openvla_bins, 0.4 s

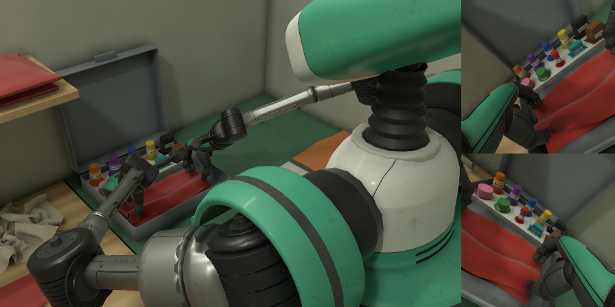R -90 51 1242, -8 83 56, -69 -45 57, 39, tips 15 20 125, 24 74 126, 7 74 125, -10 41 65, -21 39 59. L -243 128 1132, -1 77 63, 64 49 -59, 45, tips 15 -16 124, 23 -76 125, 6 -76 125, -10 -41 65, -21 -39 59. Base. Camera 789, 0 -83 -56

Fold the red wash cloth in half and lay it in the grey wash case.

128 123 124 128 128 128 153 128 125 128 127 132 127 128 131 127 128 127 128 128 128 128 127 122 124 128 128 128 163 128 131 128 128 125 128 128 124 128 128 128 128 128 128 128 128 128 128
